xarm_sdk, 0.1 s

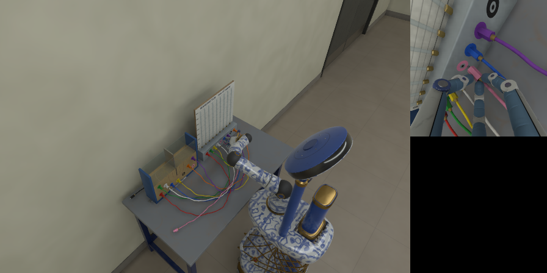R 650 -221 67, 67 0 -74, -74 1 -67, 9, tips 0 -19 147, 15 6 149, -1 3 145. Base. Camera -264 1007 1768, 47 -50 -72, -75 -66 -3
arm.set_servo_cartesian([649.5, -220.9, 67.0, -137.6, 0.3, -90.4])
arm.set_gripper_position(57)
arm.move_thumb(0.0, -19.0, 147.0)
arm.move_index(15.2, 5.8, 149.3)
arm.move_middle(-1.4, 2.5, 144.9)
base.move(0.0, 0.0, 0.0)

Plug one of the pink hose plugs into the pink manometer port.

arm.set_servo_cartesian([655.9, -215.0, 68.9, -142.1, 0.2, -87.9])
arm.set_gripper_position(61)
arm.move_thumb(0.0, -18.9, 147.0)
arm.move_index(-4.3, 2.5, 140.8)
arm.move_middle(15.9, 0.5, 134.5)
base.move(0.0, 0.2, 0.0)
